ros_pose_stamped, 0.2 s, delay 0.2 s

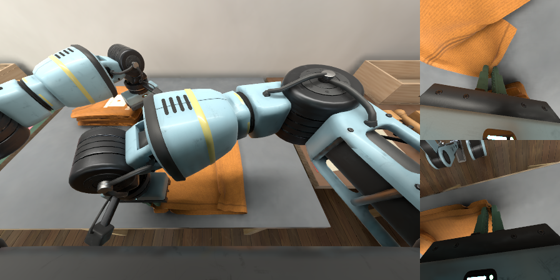R 319 143 14, 0 0 -100, -1 100 0, 9. L 636 230 14, 0 -1 -100, -71 71 -1, 9. Base. Head 0 52. Camera 221 0 394, 62 0 -79, 0 -100 0
right_pose: {position: {x: 0.3187, y: 0.1433, z: 0.0145}, orientation: {x: 0.003, y: -1.000, z: -0.001, w: 0.002}}
right_gripper: {position: 0.0092}
left_pose: {position: {x: 0.6361, y: 0.2302, z: 0.0141}, orientation: {x: 0.384, y: -0.923, z: 0.005, w: 0.001}}
left_gripper: {position: 0.0092}
base: {forward: 0.0000, left: 0.0000, turn_left: 0.000}
head: {pan: 0.001, tilt: 0.908}

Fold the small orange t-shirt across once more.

right_pose: {position: {x: 0.3192, y: 0.1396, z: 0.0125}, orientation: {x: 0.003, y: -1.000, z: 0.000, w: 0.000}}
right_gripper: {position: 0.0035}
left_pose: {position: {x: 0.6390, y: 0.2276, z: 0.0111}, orientation: {x: 0.384, y: -0.923, z: 0.006, w: 0.002}}
left_gripper: {position: 0.0039}
head: {pan: 0.000, tilt: 0.906}
